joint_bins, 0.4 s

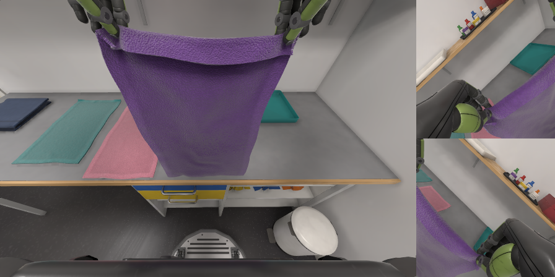R joints 136 39 -69 108 102 -102 63, 341 -110 1301, 14 4 -99, 97 22 14, 0, tips 17 35 123, 22 49 125, 4 45 124, -13 47 122, -28 49 110. L joints 137 43 -69 109 102 -103 62, 339 134 1302, 14 -4 -99, -97 20 -15, 0, tips 17 -51 122, 21 -63 126, 2 -54 124, -13 -53 122, -28 -55 109. Torso joints 380. Base. Head 0 49. Camera 99 0 1346, 66 0 -75, 0 -100 0

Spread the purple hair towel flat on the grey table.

128 128 128 128 128 128 128 0 128 128 128 128 128 128 128 128 128 128 128 128 128 128 128 128 128 128 128 128 128 128 0 128 128 128 128 128 128 128 128 128 128 128 128 128 128 128 128 128 128 128 128 128
